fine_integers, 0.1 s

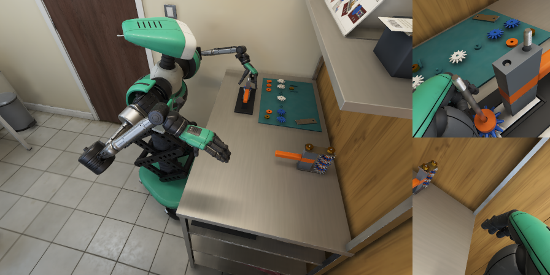R 413 -404 257, 31 1 -95, 95 1 31, 96, tips 15 -12 123, 21 106 124, 4 106 125, -13 107 122, -28 104 102. L 438 380 61, -8 -33 -94, -98 19 2, 70, tips 15 12 123, 15 -103 124, 6 -44 74, -10 -40 66, -21 -39 59. Base. Camera 539 -857 815, -21 67 -71, 96 29 -1
41338,-40389,25655,20448,20585,3331,9600,1495,-1206,12306,2111,10566,12424,395,10633,12532,-1254,10669,12162,-2814,10436,10222,43823,38028,6136,18153,-21916,2930,7042,1508,1192,12305,1499,-10333,12449,607,-4367,7397,-974,-4030,6613,-2144,-3901,5914,0,0,0

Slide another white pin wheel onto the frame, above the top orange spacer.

41340,-40402,25648,20449,20585,3331,9600,1492,-1200,12307,2112,10562,12425,393,10631,12533,-1256,10666,12164,-2815,10434,10224,45079,39228,9509,18797,-21334,3132,5307,1508,-208,12405,1499,-9133,12549,608,-4376,7349,-984,-4025,6609,-2122,-3902,5916,-13,-5,2
